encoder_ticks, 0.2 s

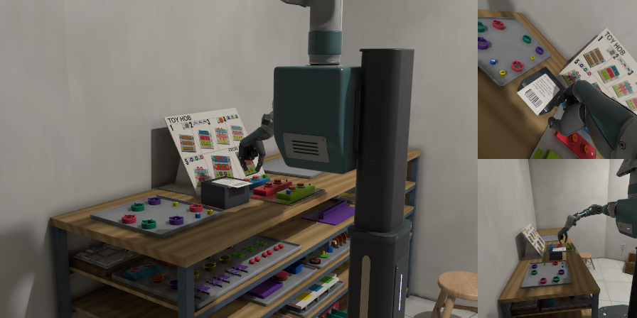R joints 66 88 -79 123 63 -48 33, 458 -307 122, -1 0 -100, 98 20 -1, 15, tips 15 26 124, 15 68 126, 7 43 74, -10 40 66, -21 39 60. Torso joints 687. Base. Camera -500 1061 484, 58 -79 -20, -80 -59 0
2800,3045,1154,3442,2768,1503,2422,15,15,26,124,15,68,126,7,43,74,-10,40,66,-21,39,60,687,0,0,2048

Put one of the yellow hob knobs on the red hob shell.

2850,2924,1125,3424,2660,1396,2607,14,15,26,124,15,67,126,7,43,73,-10,40,66,-21,39,60,687,0,0,2048
